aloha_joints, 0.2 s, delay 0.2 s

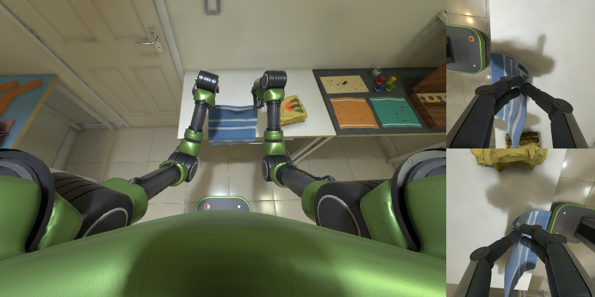R joints -3 22 100 8 -82 170, 641 -181 953, 1 0 -100, -97 -25 -1, 0, tips 0 -10 145, 12 7 147, -12 5 147. L joints -19 25 95 -13 -82 -163, 636 61 952, 0 0 -100, 100 2 0, 0, tips 0 11 145, 12 -5 146, -12 -7 146. Torso joints 619. Base. Head 0 66. Camera 94 -1 1602, 40 0 -91, 0 -100 0
[-0.325, 0.434, 1.664, -0.225, -1.427, -2.840, 0.00, 0.000, 0.011, 0.145, 0.012, -0.005, 0.146, -0.012, -0.007, 0.146, -0.045, 0.390, 1.738, 0.134, -1.433, 2.962, 0.00, 0.000, -0.010, 0.145, 0.012, 0.007, 0.147, -0.012, 0.005, 0.147, 0.619, 0.000, 0.000, 0.000, -0.001, 1.152]

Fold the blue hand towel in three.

[-0.318, 0.452, 1.632, -0.221, -1.412, -2.843, 0.00, 0.000, -0.016, 0.130, 0.012, 0.016, 0.135, -0.012, 0.014, 0.135, -0.044, 0.410, 1.705, 0.130, -1.421, 2.968, 0.00, 0.000, 0.019, 0.129, 0.012, -0.015, 0.135, -0.012, -0.017, 0.135, 0.619, 0.000, 0.000, 0.000, -0.001, 1.152]
